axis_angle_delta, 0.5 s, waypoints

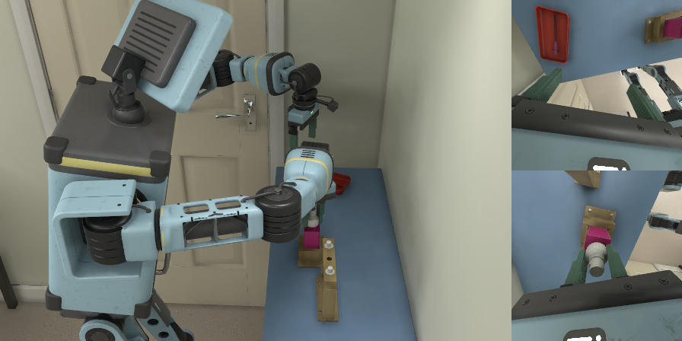R 470 80 976, 0 1 -100, -96 -29 0, 32. L 473 313 1085, 0 0 -100, -55 -83 0, 110. Base. Camera 278 -1108 1931, 3 83 -55, 100 -5 -3

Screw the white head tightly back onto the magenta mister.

right position: 0.0 -0.1 -0.1; rotation: 0.00 0.00 -1.00 58.9; gripper: 0.0
left position: 0.0 0.0 0.0
base: 0.0 0.0 0.0
